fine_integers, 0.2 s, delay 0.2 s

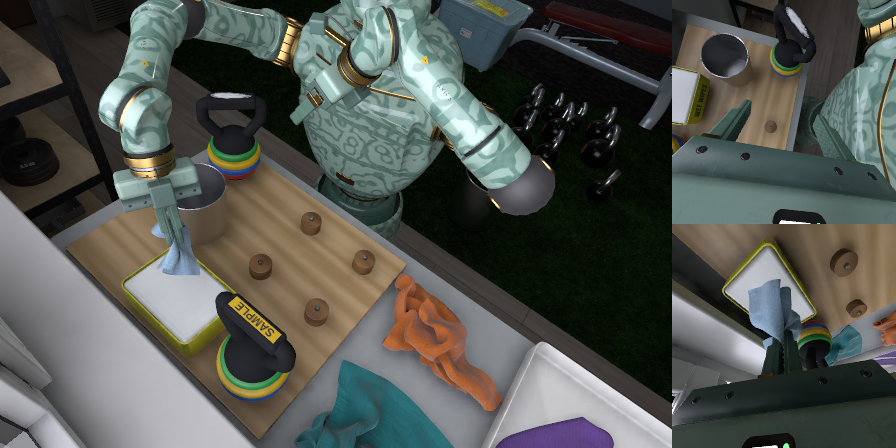R 690 -67 214, 19 31 -93, -85 52 0, 3. L 386 -3 335, -7 -52 -85, -99 12 0, 87. Base. Camera 941 297 782, -59 -22 -77, -51 85 15
69029,-6696,21353,-13699,24556,2577,315,38628,-314,33537,17750,-20046,5030,8715,0,0,0

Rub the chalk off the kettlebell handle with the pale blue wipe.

60810,-11681,25803,-18586,22606,3032,589,38623,-322,33533,17745,-20057,5015,8715,11,1,1
